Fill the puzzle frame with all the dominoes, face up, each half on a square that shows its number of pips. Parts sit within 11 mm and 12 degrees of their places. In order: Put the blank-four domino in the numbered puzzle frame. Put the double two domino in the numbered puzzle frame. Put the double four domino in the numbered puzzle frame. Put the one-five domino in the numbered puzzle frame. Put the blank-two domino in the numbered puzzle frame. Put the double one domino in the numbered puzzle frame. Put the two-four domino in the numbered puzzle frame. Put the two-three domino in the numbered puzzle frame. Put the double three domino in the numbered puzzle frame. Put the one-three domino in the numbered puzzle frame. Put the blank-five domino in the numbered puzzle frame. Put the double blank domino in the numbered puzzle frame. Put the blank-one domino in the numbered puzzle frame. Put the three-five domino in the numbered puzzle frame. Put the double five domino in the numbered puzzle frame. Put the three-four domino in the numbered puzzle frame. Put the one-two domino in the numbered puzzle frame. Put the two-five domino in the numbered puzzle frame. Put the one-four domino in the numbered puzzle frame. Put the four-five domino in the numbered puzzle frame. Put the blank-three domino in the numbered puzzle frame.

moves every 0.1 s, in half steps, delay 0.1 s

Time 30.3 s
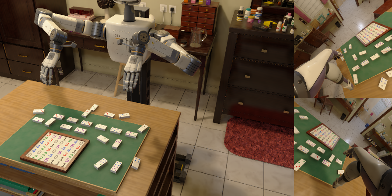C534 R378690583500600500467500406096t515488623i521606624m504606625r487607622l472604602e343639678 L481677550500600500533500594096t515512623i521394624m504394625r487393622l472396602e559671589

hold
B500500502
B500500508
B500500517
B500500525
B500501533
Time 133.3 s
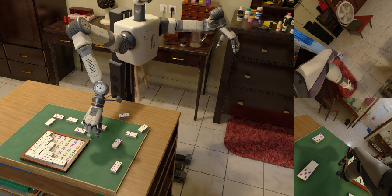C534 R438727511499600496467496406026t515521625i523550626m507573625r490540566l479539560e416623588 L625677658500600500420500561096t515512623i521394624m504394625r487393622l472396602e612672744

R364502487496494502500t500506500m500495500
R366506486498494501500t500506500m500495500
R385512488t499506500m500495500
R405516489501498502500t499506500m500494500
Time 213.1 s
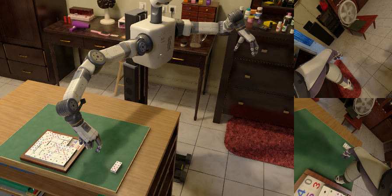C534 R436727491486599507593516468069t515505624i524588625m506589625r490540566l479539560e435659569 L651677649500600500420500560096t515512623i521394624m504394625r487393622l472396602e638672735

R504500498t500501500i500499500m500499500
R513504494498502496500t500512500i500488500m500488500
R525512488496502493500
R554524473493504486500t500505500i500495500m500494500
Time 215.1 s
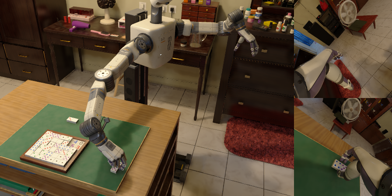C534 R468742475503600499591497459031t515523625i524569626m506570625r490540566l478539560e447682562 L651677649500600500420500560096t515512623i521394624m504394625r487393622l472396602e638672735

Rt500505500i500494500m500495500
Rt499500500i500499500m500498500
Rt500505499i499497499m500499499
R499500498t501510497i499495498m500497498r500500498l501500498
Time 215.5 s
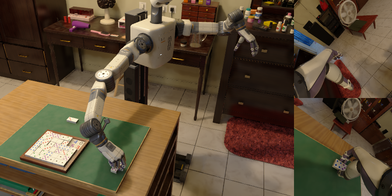C534 R468742475503600498591497459027t515524625i524566626m506566626r490540566l478539560e448682562 L651677649500600500420500560096t515512623i521394624m504394625r487393622l472396602e638672735

R500484500t501514497i499493498m500495498r500500497
R500470500t501512497r500500497l501500497
R498472501t501512497i499493498r500500497
Rr500500497l501500498
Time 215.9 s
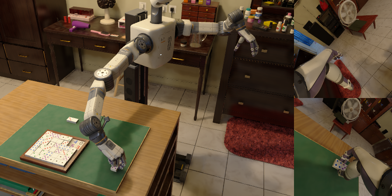C534 R468739475502600498591497459025t515526624i524565626m507566625r490540563l479539557e447681563 L651677649500600500420500560096t515512623i521394624m504394625r487393622l472396602e638672735

Rr500500497l500500498
hold
R498496501r500501497l500500498
R488474508499500498500
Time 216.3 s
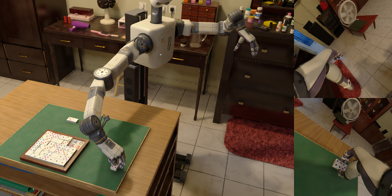C534 R468738475503600499591497459025t515526624i524565626m507566625r490540560l479540555e446680563 L651677649500600500420500560096t515512623i521394624m504394625r487393622l472396602e638672735

R473456518498498496500r500501497l500501498
R454460529498498496500
R442480540498498496500
R431492545498498496500t502512497r499501499l500501499e467416523
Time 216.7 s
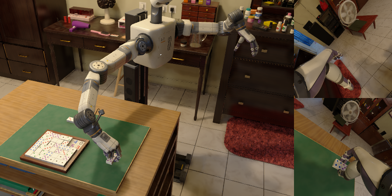C534 R461732480504600497591495460025t515526624i524565626m507566625r490541557l478540552e439672566 L651677649500600500420500561096t515512623i521394624m504394625r487393622l472396602e638672735

R417494554499498494500e470432526
R408494561498498492500
R399498566497498495500
R397500567498496496500
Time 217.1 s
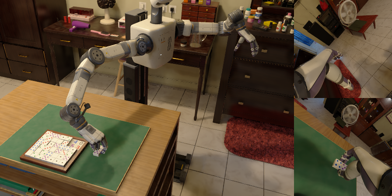C534 R444731491508600496592491461025t515526624i524565626m507566625r490542556l478541551e433656571 L651678649500600500420500560096t515512623i521394624m504394625r487393622l472396602e638672735

R399504566500496496500
R402508564501496497500
R416512555
R433514544
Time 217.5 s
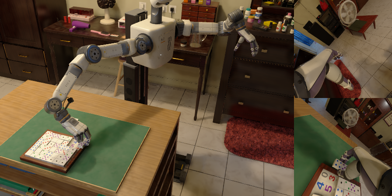C534 R424731504511599495592488464025t515526624i524565626m507566625r489542556l478541551e428652576 L651677649500600500420500560096t515512623i521394624m504394625r487393622l472396602e638672735

R457516530500498500500
R477514516
R490508507
R496504502
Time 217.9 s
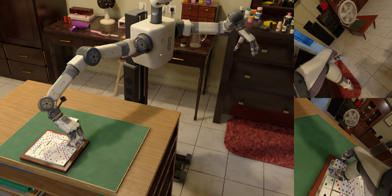C534 R416734510511599494593488465025t515526624i524565626m507566625r489542556l478541551e427655577 L651677649500600500420500560096t515512623i521394624m504394625r487393622l472396602e638672735

R500502500503500501500
hold
hold
R500504500498498501500
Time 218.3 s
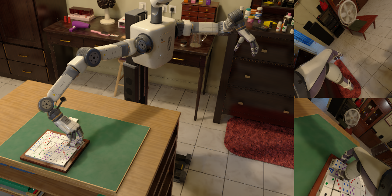C534 R415735510511599496593488465025t515526624i524565626m507566625r489542556l478541551e427656576 L651677649500600500420500560096t515512623i521394624m504394625r487393622l472396602e638672735

R500512500
R500522500500498500500
R500526500
R500522500
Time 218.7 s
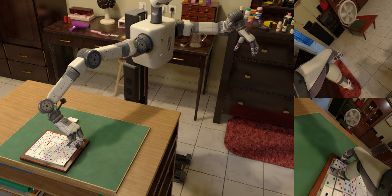C534 R415738510511599495593488466025t515526624i524565626m507566625r489542556l478541551e428657576 L651677649500600500420500560096t515512623i521394624m504394625r487393622l472396602e638672735

R500510500
hold
hold
hold
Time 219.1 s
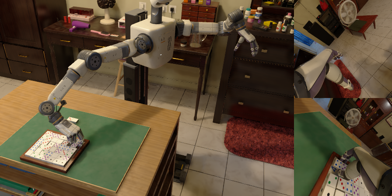C534 R415740510511599495593488466025t516526624i524566626m507566625r489542556l478541551e428659575 L651677649500600500420500560096t515512623i521394624m504394625r487393622l472396602e638672735

Rt501509498i499494499m499496499r500501500
R500502500501500502500t500503500i500498500m500499500
R502502499502500504500t500499500i500501500m500501500r500499500
R502500499504500512500t500497500i500503500m500503500r500499500
R502496499510500529500t500495500i500505500m500505500
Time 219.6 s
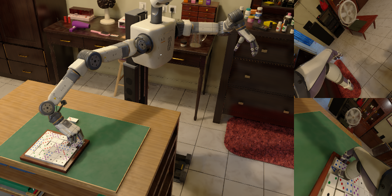C534 R415740510509599496593490466026t515526624i524567626m506567626r490542556l478541551e428659575 L651677649500600500420500560096t515512623i521394624m504394625r487393622l472396602e638672735

R504488500516500546500t500491500i500510499m500508499r500500503l500499501
R506484499516500550500t500494500i500507500m500506500r500499504l501498506
R492488502510500533500i500503500r500499507
R474496506504500513500l501499503
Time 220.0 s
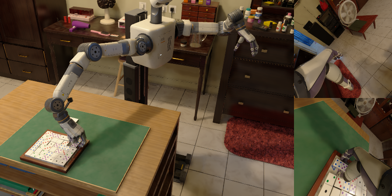C534 R415738510482598505592519466042t515518624i524576625m506575625r490541559l478540553e430647576 L651677649500600500420500560096t515512623i521394624m504394625r487393622l472396602e638672735

R467500510r500500504l500500502
R475500508l500500502
R488488504r500500502
R499478503499498498500l501500502
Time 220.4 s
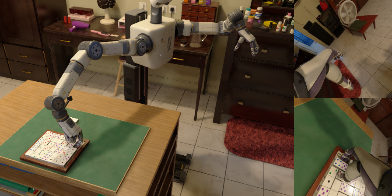C534 R410737512476597507591525467043t515517624i524576626m506576626r490541565l478539558e430647576 L651677649500600500420500561096t515512623i521394624m504394625r487393622l472396602e638672735

R499472516498486496500
R494474534497470490500
R483478569500438482500
R474486600501410475500
